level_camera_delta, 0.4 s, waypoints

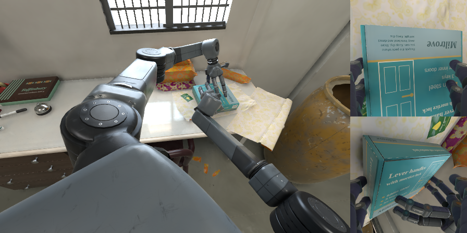R 214 576 621, 26 59 76, -54 -57 62, 151, tips 22 -88 176, 22 87 176, -22 87 176, -22 -88 176. L 268 597 726, 28 94 -21, 15 -25 -96, 151, tips 22 88 176, 22 -89 175, -22 -89 176, -22 88 176. Camera 1430, 0 77 64, 100 0 0

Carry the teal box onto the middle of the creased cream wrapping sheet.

R497505506504496499489t499513504i500500500m500500500r500517505 L502509492499500500491t500500500i500519505m500521506r500500500
